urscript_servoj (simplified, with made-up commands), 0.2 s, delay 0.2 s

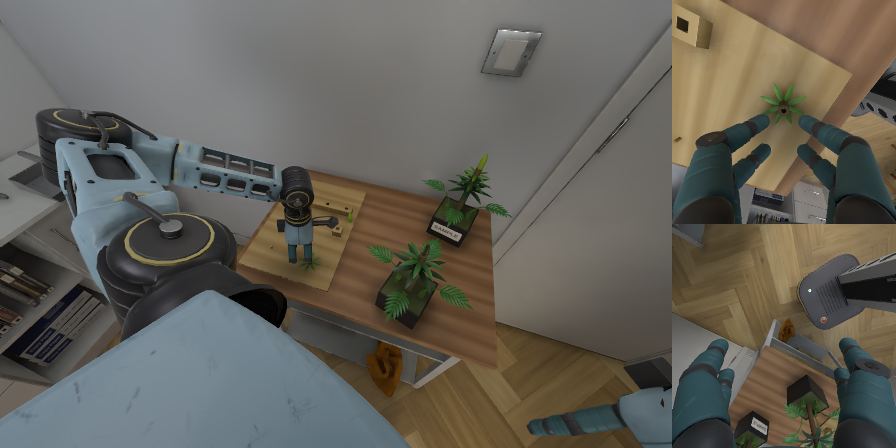R joints 96 52 -87 132 98 -93 -69, 339 -137 249, 0 0 -100, -87 50 0, 112, tips 19 -66 131, 19 66 131, -19 66 131, -19 -66 131. L joints 70 100 -101 126 -107 67 -96, 288 409 67, -5 3 -100, -59 -81 0, 29, tips 18 22 130, 19 -23 131, -19 -23 131, -19 23 131. Torso joints 688. Base. Head 49 50. Camera 103 59 634, 43 49 -76, 75 -66 0
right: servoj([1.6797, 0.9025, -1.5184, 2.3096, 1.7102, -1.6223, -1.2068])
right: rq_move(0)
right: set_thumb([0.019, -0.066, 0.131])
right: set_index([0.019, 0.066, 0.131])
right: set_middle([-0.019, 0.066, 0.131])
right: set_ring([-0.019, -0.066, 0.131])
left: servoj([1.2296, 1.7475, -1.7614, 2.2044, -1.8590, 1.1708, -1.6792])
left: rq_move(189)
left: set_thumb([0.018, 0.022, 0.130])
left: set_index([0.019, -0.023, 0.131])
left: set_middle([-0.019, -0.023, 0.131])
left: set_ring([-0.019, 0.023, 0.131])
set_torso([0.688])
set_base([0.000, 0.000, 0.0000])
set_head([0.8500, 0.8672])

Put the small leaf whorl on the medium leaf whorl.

left: servoj([1.1854, 1.6984, -1.8038, 2.1549, -1.9103, 1.0842, -1.6522])
left: rq_move(205)
left: set_thumb([0.018, 0.019, 0.130])
left: set_index([0.019, -0.015, 0.130])
left: set_middle([-0.019, -0.015, 0.129])
left: set_ring([-0.019, 0.015, 0.129])
set_base([0.000, 0.000, 0.0001])
